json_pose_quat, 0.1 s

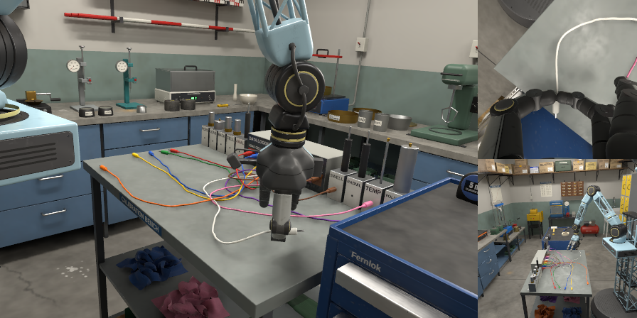R 432 -349 911, 6 5 -100, 82 57 7, 0, tips 0 -14 158, 30 109 169, 0 8 160, -30 109 169. Base. Camera -106 -686 1242, 74 61 -29, 65 -76 6
{"arm": {"position": [0.432, -0.349, 0.911], "rotation": [0.014, 0.463, 0.886, 0.034], "gripper": 0.000, "thumb": [0.000, -0.014, 0.158], "index": [0.030, 0.109, 0.169], "middle": [0.000, 0.008, 0.160], "ring": [-0.030, 0.109, 0.169]}, "base": [0.000, 0.000, 0.000]}

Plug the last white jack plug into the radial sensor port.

{"arm": {"position": [0.486, -0.344, 0.922], "rotation": [0.012, 0.372, 0.927, 0.052], "thumb": [0.000, -0.013, 0.157], "index": [0.030, 0.110, 0.168], "middle": [0.000, 0.006, 0.158], "ring": [-0.030, 0.110, 0.168]}}
